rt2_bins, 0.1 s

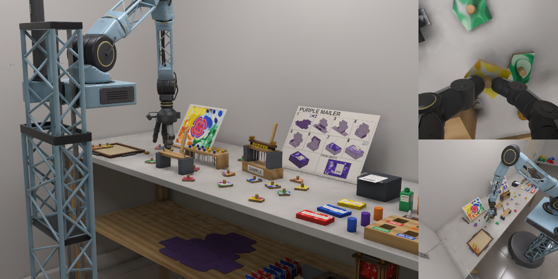R 559 263 77, 1 0 -100, 26 96 0, 7, tips 0 -17 176, 30 109 169, 0 14 178, -30 110 168. Camera -824 -1824 583, 61 77 -19, 79 -62 0

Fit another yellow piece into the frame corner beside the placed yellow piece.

0 125 150 128 128 128 161 255 128 128 127 128 126 129 128 128 127 128 126 129
